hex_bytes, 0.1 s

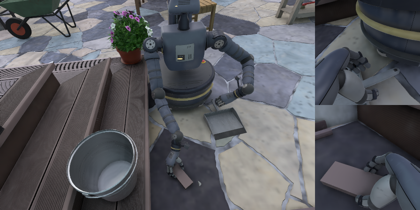R 35 1022 400, 33 84 -43, -79 1 -61, 54, tips 15 11 124, 23 80 125, 6 80 125, -10 43 56, -22 42 51. L 405 922 890, -9 91 41, 98 0 21, 50, tips 15 -15 124, 21 -79 125, 4 -80 125, -12 -80 122, -27 -82 109. Camera 1044, -7 72 69, 100 9 0

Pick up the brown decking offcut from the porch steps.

80080080080080080078A7D262986880C8F28298058DC8358008008008008008008008008008008008007BB800800800800800800800800800800800800800800800
